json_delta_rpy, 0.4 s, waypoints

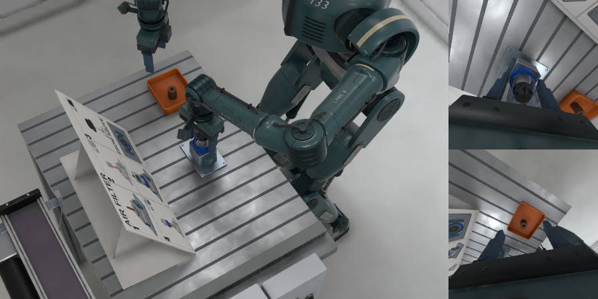R 439 -191 152, 0 0 -100, -73 -68 -1, 80. L 439 59 68, 0 -1 -100, 29 -96 1, 58. Base. Camera 922 992 1575, -28 -48 -83, -87 50 0

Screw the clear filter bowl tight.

{"right": {"position": {"x": 0.1, "y": 0.1, "z": 0.2}}, "left": {"position": {"x": -0.2, "y": 0.3, "z": -0.2}, "rotation": {"roll": 0.0, "pitch": 0.0, "yaw": 26.9}, "grip": 0.38}, "base": {"forward": -0.2, "left": -0.1, "turn_left": 0.0}}
